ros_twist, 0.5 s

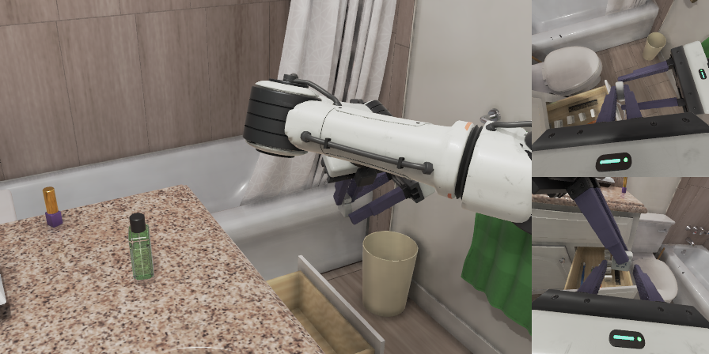R 587 95 305, 19 89 -43, 98 -21 0, 62. L 587 109 337, 52 -18 -83, -21 -98 8, 17. Camera -261 713 900, 80 -40 -45, -45 -89 0

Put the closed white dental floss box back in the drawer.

right_twist: {linear: {x: -0.027, y: -0.130, z: 0.059}, angular: {x: 0.00, y: 0.00, z: 0.00}}
right_gripper: {position: 0.062}
left_twist: {linear: {x: 0.033, y: 0.062, z: -0.083}, angular: {x: 0.05, y: -0.02, z: -0.12}}
left_gripper: {position: 0.000}
